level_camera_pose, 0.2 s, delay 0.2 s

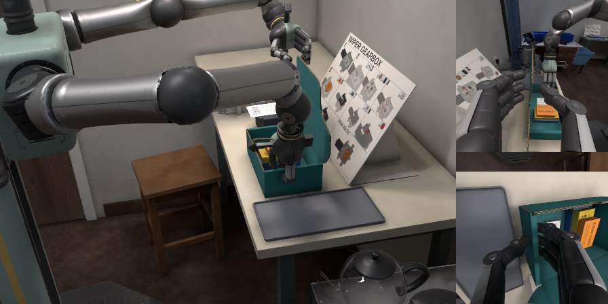R 97 711 1073, -6 94 33, -16 -34 93, 4, tips 0 -12 144, 23 10 146, 0 10 146, -23 10 146. L 151 499 1313, 16 23 -96, -99 4 -15, 21, tips 0 20 144, 23 -20 147, 0 -19 146, -23 -20 146. Base. Camera 1579, -3 51 86, 100 6 0
R524678518494594533484466593004t500500500i500500500m500500500r500500500 L538625578516523404401504485021t500500500i500500500m500500500r500500500 B500500500

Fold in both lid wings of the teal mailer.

R524678518494594533484466593000t500522489i500486494m500486493r500487494 L539627570516523404401504485024t500502500m500499500
